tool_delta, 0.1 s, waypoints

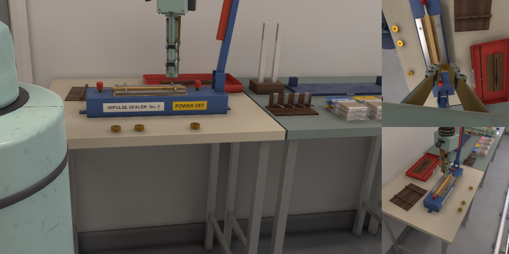R -42 288 1230, 0 100 0, 10 0 99, 23. Base. Camera 408, 2 36 93, 100 -4 0

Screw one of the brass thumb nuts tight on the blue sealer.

R499500513500500500489 B500500500
